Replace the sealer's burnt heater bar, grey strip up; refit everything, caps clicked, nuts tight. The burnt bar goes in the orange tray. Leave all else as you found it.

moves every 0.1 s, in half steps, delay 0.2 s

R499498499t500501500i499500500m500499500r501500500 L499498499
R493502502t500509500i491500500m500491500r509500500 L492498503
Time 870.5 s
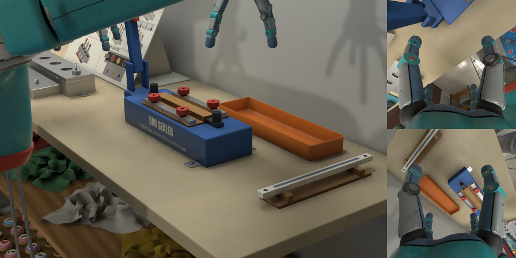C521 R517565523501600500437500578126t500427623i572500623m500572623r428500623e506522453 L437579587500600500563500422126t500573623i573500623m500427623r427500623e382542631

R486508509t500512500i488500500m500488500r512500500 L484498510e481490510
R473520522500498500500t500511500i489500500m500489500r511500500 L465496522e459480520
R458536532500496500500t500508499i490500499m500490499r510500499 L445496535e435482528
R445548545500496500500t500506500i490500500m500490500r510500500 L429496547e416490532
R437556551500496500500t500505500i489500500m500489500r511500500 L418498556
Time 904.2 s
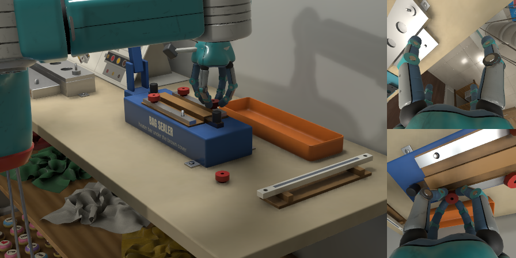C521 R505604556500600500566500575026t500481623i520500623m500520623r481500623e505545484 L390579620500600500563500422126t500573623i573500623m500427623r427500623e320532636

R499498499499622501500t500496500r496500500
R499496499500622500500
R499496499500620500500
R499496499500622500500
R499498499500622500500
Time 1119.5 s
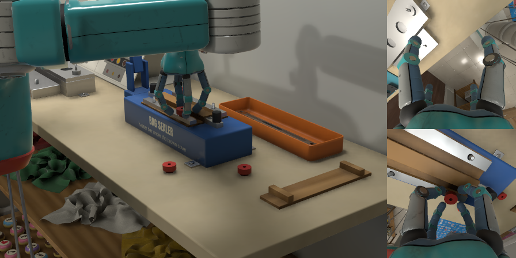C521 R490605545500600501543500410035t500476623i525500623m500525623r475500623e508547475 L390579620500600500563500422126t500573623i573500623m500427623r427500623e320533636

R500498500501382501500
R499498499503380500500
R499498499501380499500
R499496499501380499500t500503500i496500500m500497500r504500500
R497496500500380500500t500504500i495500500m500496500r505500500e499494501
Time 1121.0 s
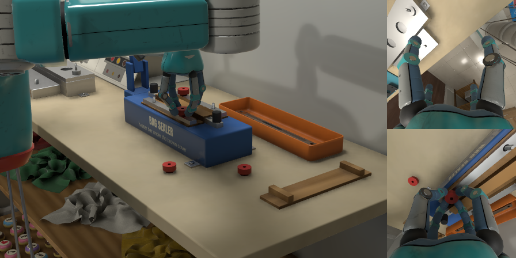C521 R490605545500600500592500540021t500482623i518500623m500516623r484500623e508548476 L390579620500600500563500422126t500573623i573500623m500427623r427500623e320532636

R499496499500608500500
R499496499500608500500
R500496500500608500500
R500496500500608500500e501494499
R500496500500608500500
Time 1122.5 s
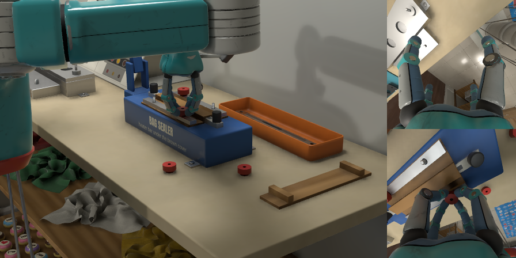C521 R489606546500600501420500440018t500484622i516500622m500515622r485500623e508548475 L390579620500600500563500422126t500573623i573500623m500427623r427500623e320533636

R503496497500566500500
R503496497500566500500
R503496497499564499500
R503496497499550499500
R501496496500534500500
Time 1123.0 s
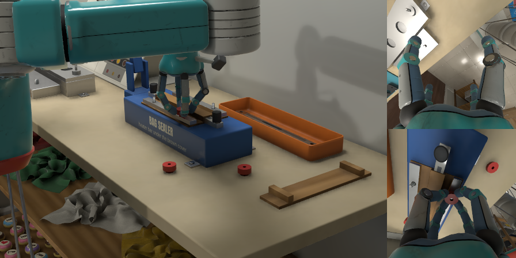C521 R490606546501600501400501495018t500484622i516500622m500516622r485500623e508548476 L390579620500600500563500422126t500573623i573500623m500427623r427500623e320533636

R501496496500526500500
R499498499500490500500
hold
Rt500531476m499460462
hold
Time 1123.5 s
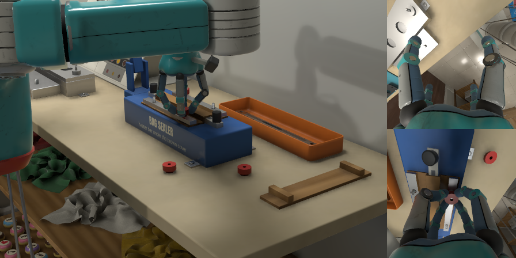C521 R490606546501600501400501502018t500484622i516500622m500515622r485500622e508548476 L390579620500600500563500422126t500573623i573500623m500427623r427500623e320533636

hold
R499496499500496500500t500517490i474501484m499475485r527501483
R499496499500492500500t500500499i499500500m500499500r501500500
Rt500499500i501500500m500501500r499500500
R500496497t500498500i502500500m500502500r498500500
R500494497t500497499i503500499m500503499r497500499
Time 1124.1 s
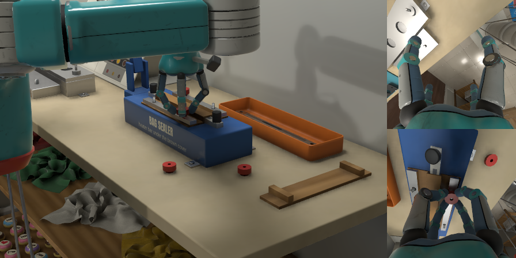C521 R489605546500600501400500499022t500481622i519500623m500517623r483500623e508548476 L390579620500600500563500422126t500573623i573500623m500427623r427500623e320533636

R499490499t500495500i505500500m500506500r493500499
R499482499500498500500t500494501i505500500m500507500r493500499
R499474499500492500500t500497501m500505500
R500468494500464500500r497500501
R496466486500432500500t500499501i502500501
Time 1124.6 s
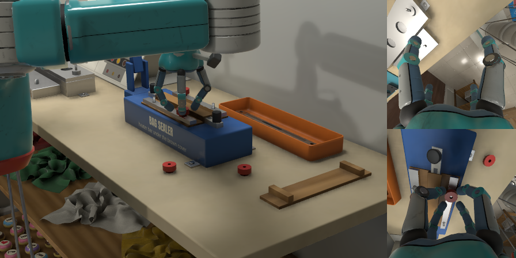C521 R489602545500600501400500496034t500476623i523500623m500524623r476500622e508547476 L390579620500600500563500422126t500573623i573500623m500427623r427500623e320533636

R492474469500406500500m500501501
R489484455501394499500
R485492441500388500500
R485496436500388500500
R485500436500386500500
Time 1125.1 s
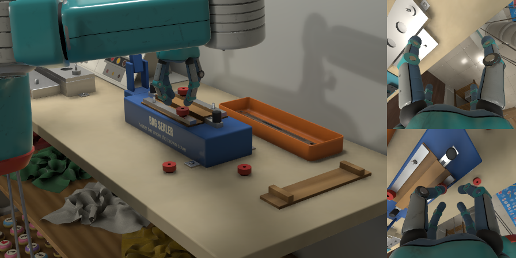C521 R487597537500600500435501424037t500475624i525500623m500525623r475500623e509544468 L390579620500600500563500422126t500573623i573500623m500427623r427500623e320533636

R485504439500388500500
R487512448500388500500e502500456
R490524460500388500500
R493536472500388500500
R496544480500388500500
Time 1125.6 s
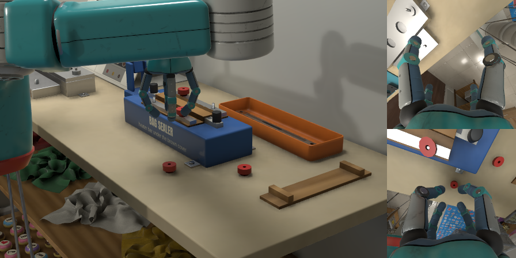C521 R484600522500600500533500406037t500475624i525500623m500525623r475500623e510545455 L390579620500600500563500422126t500573623i573500623m500427623r427500623e320533636

R498550487500388500500
R498552493500398500500
R497542497500420500500
R499528499500448500500e500506503
R499512499500474500500e500498503
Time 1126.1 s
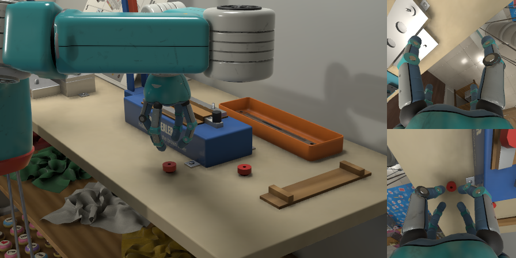C521 R483614519500600500597500474037t500475624i525500623m500525623r475500623e510552453 L390579620500600500563500422126t500573623i573500623m500427623r427500623e320533636

hold
hold
hold
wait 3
R500504500 Le500490500
R499514501500498500500
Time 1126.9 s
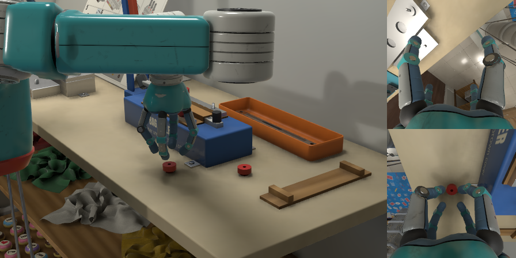C521 R483615519500600500598500481037t500475624i525500623m500525623r475500623e510552453 L390579620500600500563500422126t500573623i573500623m500427623r427500623e320533636

R499524501
R499532499
R500524500503500500500
R500516500t500505500i495500500m500495500r505500500
R499506499500500500500t500506500i494500500m500494500r506500500
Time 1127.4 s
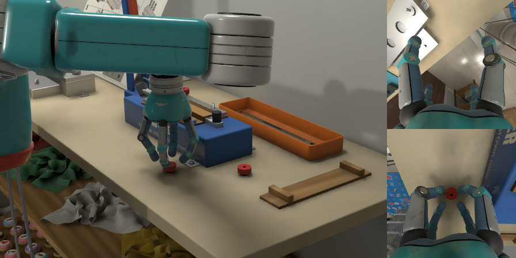C521 R483621519500600499598500481037t500475624i525500623m500525623r475500623e510555453 L390579620500600500563500422126t500573623i573500623m500427623r427500623e320532636

R499502499t500506500
Rt500506500i494500500m500494500r506500500
Rt500506500i494500500m500494500r506500500
Rt500506500i494500500m500494500r506500500
Rt500503499i497500499m500496499r503500499
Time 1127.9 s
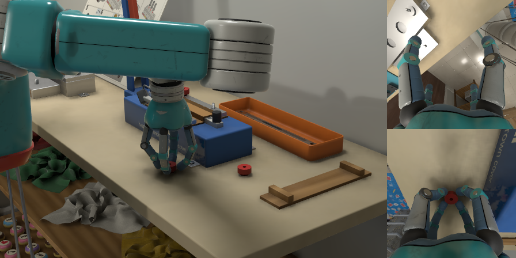C521 R483623519500600500598500482023t500483624i518500624m500519624r481500624e510556453 L390579620500600500563500422126t500573623i573500623m500427623r427500623e320532636

Rt500506497i492500496m500491496r508500496
Rt500509495i487500493m500486493r513500493
R499496499t500511494i485500492m500484491r515500492
R497484500i486500493m500485492
R500470500500496500500
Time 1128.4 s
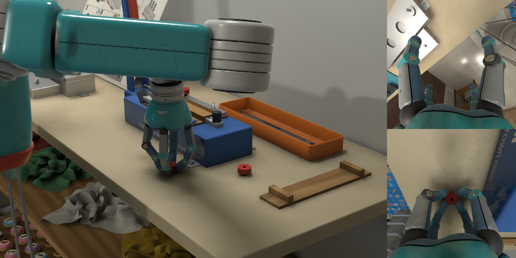C521 R483623519500600500598500482020t500484624i517500623m500518624r483500624e510556453 L390579620500600500563500422126t500573623i573500623m500427623r427500623e320532636

R500458500500484500500t500510495
R499444504500466500500
R497424516500440500500
R493412532500418500500
R487420560500406500500
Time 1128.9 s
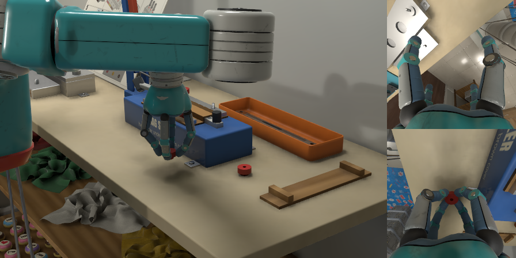C521 R483610521500600500600500507020t500484623i517500623m500517623r483500623e510549455 L390579620500600500563500422126t500573623i573500623m500427623r427500623e320532636

R483440583500402500500
R479466599501408501500
R478484606501416501500
R477494611501420499500
R478498609501422499500
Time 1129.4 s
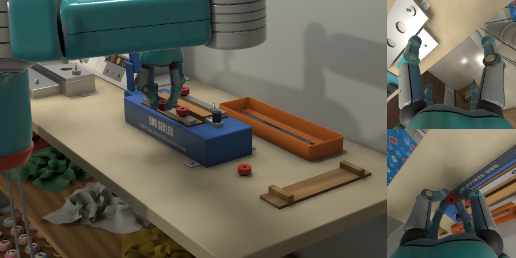C521 R479597543499600500561501579020t500484623i517500623m500517623r483500623e507544477 L390579620500600500563500422126t500573623i573500623m500427623r427500623e320532636

R479504599503422500500
R483508583503428500500
R489514555503442500500
R493516529501458499500
R498510509501478499500
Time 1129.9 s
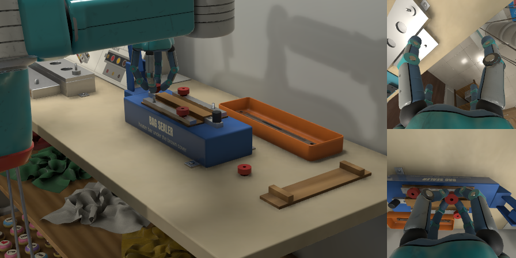C521 R475599566500600500504500600020t500484623i517500623m500517623r483500623e497546499 L390579620500600500563500422126t500573623i573500623m500427623r427500623e320532636

hold
hold
R499498499500500500500
hold
hold
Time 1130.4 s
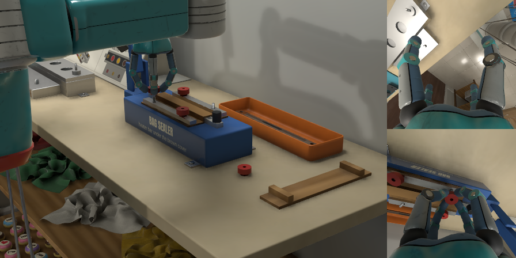C521 R474601569500600500490500599020t500484623i517500623m500517623r483500623e496547500 L390579620500600500563500422126t500573623i573500623m500427623r427500623e320532636

hold
R500498497
R498498496
R498502496
R500504497
R500506497
R499506499
R499506499
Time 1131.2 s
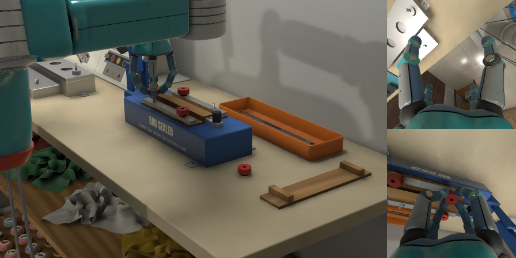C521 R474602568500600500490500599020t500484623i517500623m500517623r483500623e497548500 L390579620500600500563500422126t500573623i573500623m500427623r427500623e320532636

R499506499
R499506499
R499506499
R499504499
R499496499
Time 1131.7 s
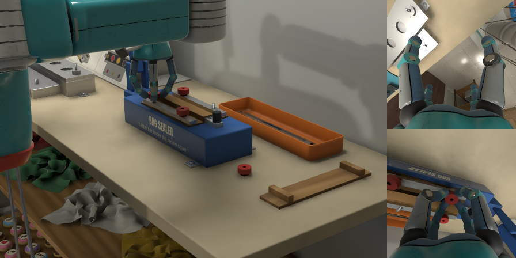C521 R474605568500600500490500599020t500484623i517500623m500518623r483500623e497549500 L390579620500600500563500422126t500573623i573500623m500427623r427500623e320532636

hold
hold
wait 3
R499498499500548500500
R499500499500598500500
R499500499500616500500
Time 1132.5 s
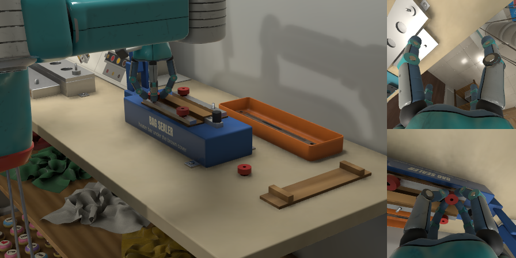C521 R474605568500600500503500600020t500484623i517500623m500518623r483500623e497549500 L390579620500600500563500422126t500573623i573500623m500427623r427500623e320532636

R500498497499618501500
R500498497497620500500
R500500497497620500500r513500494
R500500497499620499500
R500498497499620499500
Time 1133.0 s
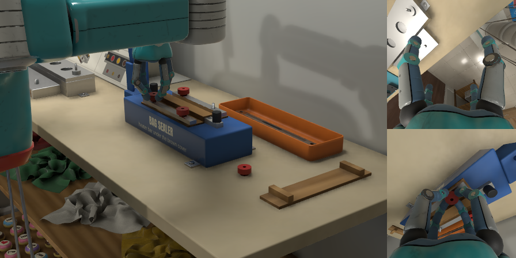C521 R474605568500600500590500544020t500484623i517500623m500518623r483500623e496550500 L390579620500600500563500422126t500573623i573500623m500427623r427500623e320532636

R500500497499620499500
R500500497499620499500
R500498497500620500500
R500500497499620501500
R500500497497618500500
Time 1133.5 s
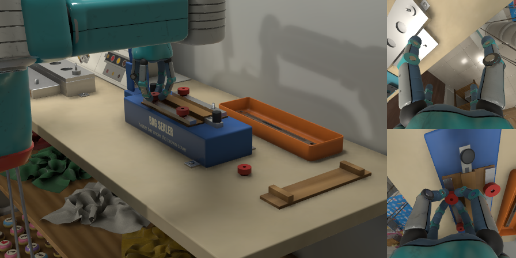C521 R474605568500600500579500439020t500484623i517500623m500517623r483500623e496550500 L390579620500600500563500422126t500573623i573500623m500427623r427500623e320532636

R498500496497620500500e499512501
R498500496499620499500
R498500496499620499500
R498498496497618500500
R498498496499618501500
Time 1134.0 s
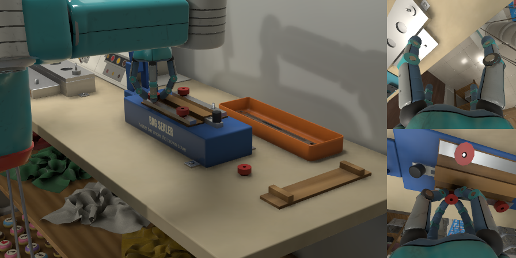C521 R474605568500600500482500402020t500484623i517500623m500517623r483500623e496551500 L390579620500600500563500422126t500573623i573500623m500427623r427500623e320532636

R498500496497620500500
R497500497499620499500
R497500497499620499500
R497498497499618501500
R497500497499620501500
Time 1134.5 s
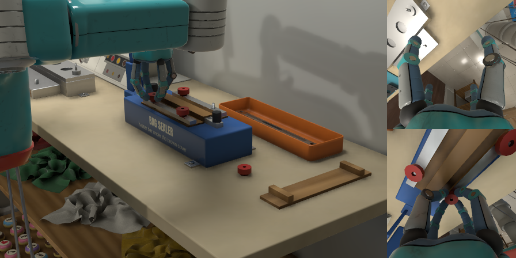C521 R474605568500600500402500481020t500484623i516500623m500517623r483500623e497552499 L390579620500600500563500422126t500573623i573500623m500427623r427500623e320532636

R499500499497622500500
R499498499497620500500
R499500499499612499500t500508496i490500495m500489495r510500495
R499500499500570500500t500503499i496500499m500496499r504500499
R499498499500516500500t500499500i501500500m500501500r499500500
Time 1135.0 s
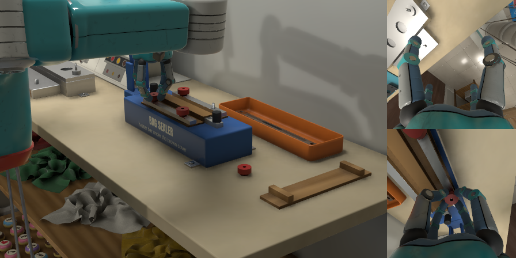C521 R474605568500600500434500575020t500484623i517500623m500518623r483500623e496553500 L390579620500600500563500422126t500573623i573500623m500427623r427500623e320532636

R499498499500454500500t500498500i502500500m500502500r498500500
R499500499500404500500t500496500i503500500m500503500r497500500
R499500499501382501500t500496500i504500500m500504500r496500500
R499496499503380500500t500493500i506500500m500506500r494500500
R500496500503380500500t500495500m500504500r496500500
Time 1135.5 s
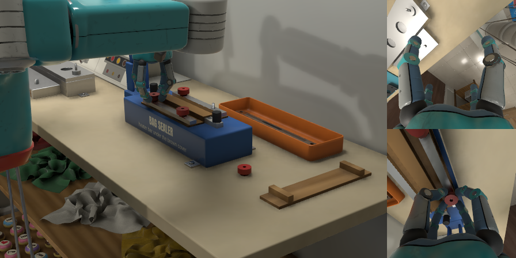C521 R474605568500600500405500531027t500480624i520500623m500521624r479500624e496553499 L390579620500600500563500422126t500573623i573500623m500427623r427500623e320532636

R500496500501378501500
R499496499500378500500
R499496499501380499500
R499496499503378500500
R499496499501378501500
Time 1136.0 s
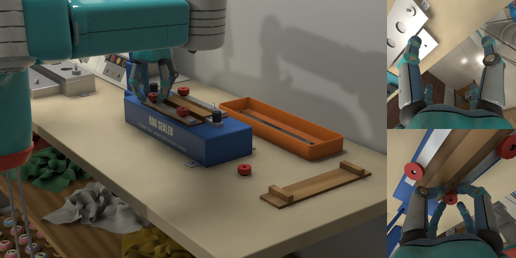C521 R474605568500600500430500429036t500475624i524500623m500525624r475500624e496551500 L390579620500600500563500422126t500573623i573500623m500427623r427500623e320532636

R499498499501378501500
R499498499503380500500
R499498499503380500500
R500496500501380499500
R500496500500378500500
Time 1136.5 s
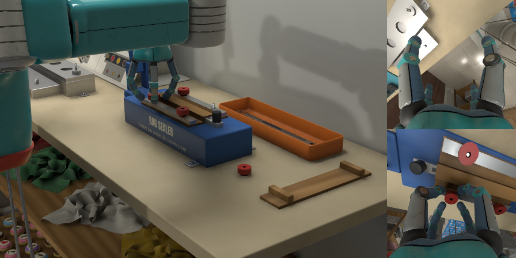C521 R474605568500600500532500405036t500475624i524500623m500525624r475500624e497550499 L390579620500600500563500422126t500573623i573500623m500427623r427500623e320532636

R499498499500380500500
R499498499501378501500
R499496499501378501500
R499496499503380500500
R499496499503380500500
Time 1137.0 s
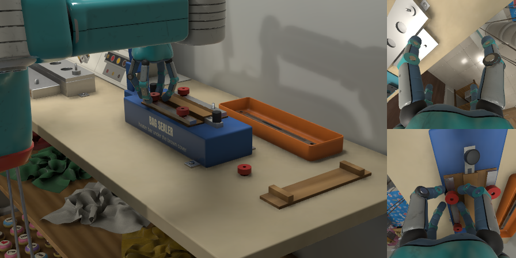C521 R474605568500600499599500488036t500475624i524500623m500525624r475500624e496550500 L390579620500600500563500422126t500573623i573500623m500427623r427500623e320532636

R500496500501378501500
R500498500500380500500
R499498499501380499500
R499496499503380500500t500505500i495500500m500495500r505500500
R499496499501380501500t500506500m500494500r506500500
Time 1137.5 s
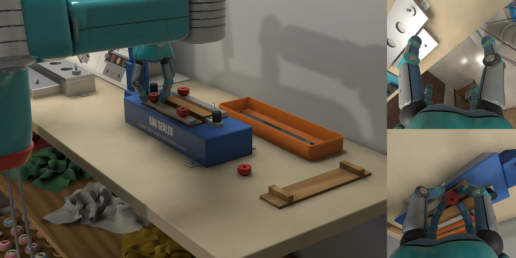C521 R474605568500600500555500583036t500475624i524500623m500525624r475500624e497549500 L390579620500600500563500422126t500573623i573500623m500427623r427500623e320532636

R499498499500386500500t500506500i495500500m500494500
R499498499500428500500t500506500i494500500m500493500r506500500
R500498500500472500500t500506500i494500500m500493500r506500500
Rt500506499i494500499m500498499r506500499
R499498499t500503498i497500498m500495497r504500498
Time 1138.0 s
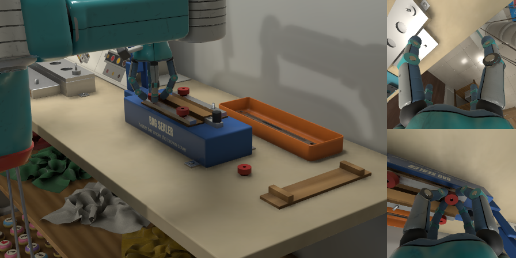C521 R474605568500600500482500598022t500483624i518500624m500519625r482500624e497549500 L390579620500600500563500422126t500573623i573500623m500427623r427500623e320532636

R499498499500508500500t500506497i492500496m500490495r509500496
R499498499500550500500t500509495i487500494m500484493r514500493
R499496499500594500500t500510495i486500493m500483492r515500492
R499496499499618499500
R499496499499620499500
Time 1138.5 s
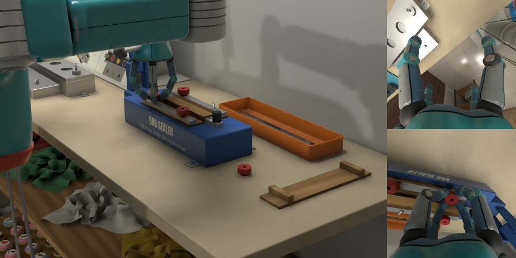C521 R474605568500600500517500599020t500484623i517500623m500518624r483500624e497549500 L390579620500600500563500422126t500573623i573500623m500427623r427500623e320532636

R499496499499620499500r514500493
R500496497500622500500e501510499
R500496497500624500500
R500496497499622499500
R500496497497622500500
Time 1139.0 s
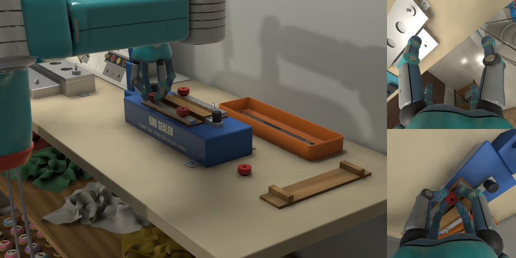C521 R474605568500600500596500528020t500484623i517500623m500517624r483500623e497550500 L390579620500600500563500422126t500573623i573500623m500427623r427500623e320532636

R500496497499622501500
R500496497500622500500
R500496497499622499500
R500496497497622500500m500485493
R500496497497622500500
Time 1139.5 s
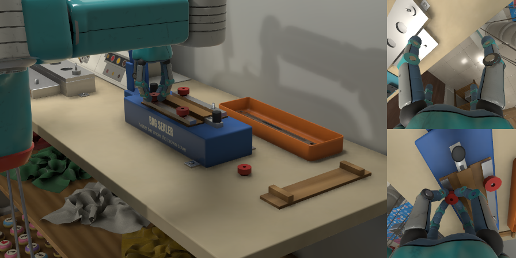C521 R474605568500600500559500419020t500484623i517500623m500517624r483500623e496551500 L390579620500600500563500422126t500573623i573500623m500427623r427500623e320532636

R498496496499622499500
R498496496499622499500
R498496496499620501500
R498496496499622501500
R498496496499622499500e499510501
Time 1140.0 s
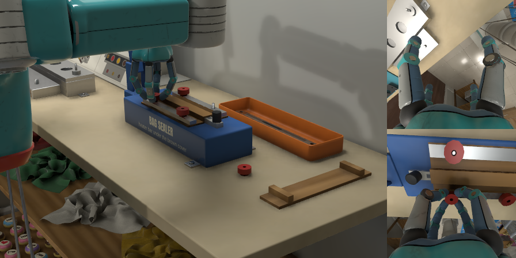C521 R474605568500600500464500407020t500484623i517500623m500517624r483500623e497551500 L390579620500600500563500422126t500573623i573500623m500427623r427500623e320532636

R498496496499620499500
R497496497499620501500
R497496497499622501500
R497496497497622500500
R497496497499622499500
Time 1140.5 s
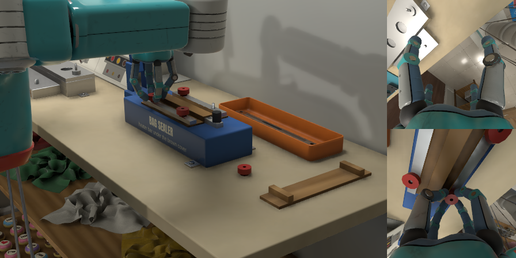C521 R474605568499600500400499491020t500484623i516500623m500517624r483500623e497553499 L390579620500600500563500422126t500573623i573500623m500427623r427500623e320532636

R499496499499622499500
R499496499500614500500t500508497i490500496m500489495r511500495
R499496499500570500500t500503499i497500499m500496499r504500499
R499496499500518500500t500499500i501500500m500501500r499500500
R499496499500454500500t500498500i502500500m500502500r498500500
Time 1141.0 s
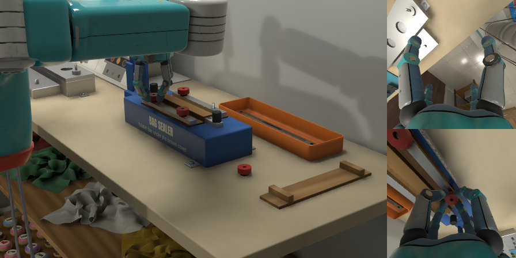C521 R474605568500600500436500577021t500484623i517500623m500518624r483500624e496554499 L390579620500600500563500422126t500573623i573500623m500427623r427500623e320532636

R499498499501406501500t500496499i503500499m500503499r497500499
R499498499501384501500t500496499i504500499m500504499r496500499
R499498499500380500500t500493500i507500500m500506500r494500500
R499496499501378499500t500495500i505500500m500505500r495500500
R499496499503380500500m500503500r497500500
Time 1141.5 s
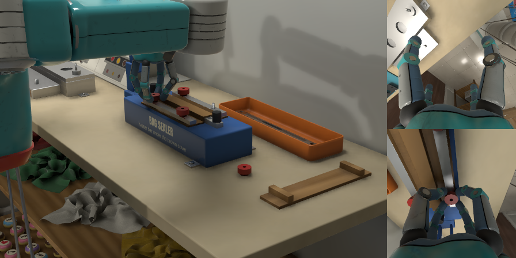C521 R474605568500600500400500499033t500477623i523500623m500523624r477500623e496553499 L390579620500600500563500422126t500573623i573500623m500427623r427500623e320532636

R499496499501380501500
R499498499500380500500
R499498499501378499500
R499496499503378500500
R500496500501378501500
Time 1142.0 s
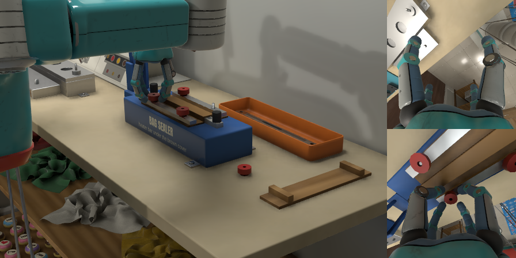C521 R474605568500600499446499416037t500475623i525500623m500525623r475500623e496551500 L390579620500600500563500422126t500573623i573500623m500427623r427500623e320532636

R500496500501380501500
R499498499503380500500
R499498499503380500500
R499498499501378499500
R499496499500378500500
